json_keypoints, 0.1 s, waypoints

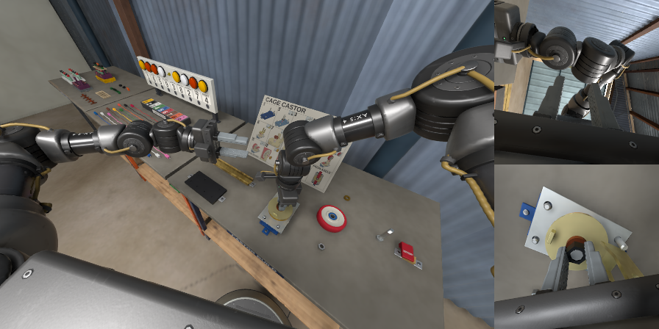R 459 -28 75, 0 0 -100, 97 25 0, 23. L 441 104 324, 0 -100 0, 0 0 100, 34. Base. Camera 129 19 596, 68 16 -72, 23 -97 0
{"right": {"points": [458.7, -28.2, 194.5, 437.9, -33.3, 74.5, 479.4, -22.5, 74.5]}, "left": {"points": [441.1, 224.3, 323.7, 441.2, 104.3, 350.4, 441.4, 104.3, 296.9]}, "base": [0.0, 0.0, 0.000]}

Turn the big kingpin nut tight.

{"right": {"points": [458.3, -28.5, 194.8, 442.3, -24.2, 74.8, 474.4, -32.2, 74.8]}, "left": {"points": [441.0, 223.9, 323.7, 441.0, 103.9, 350.4, 441.3, 103.9, 296.9]}, "base": [0.0, 0.0, 0.001]}
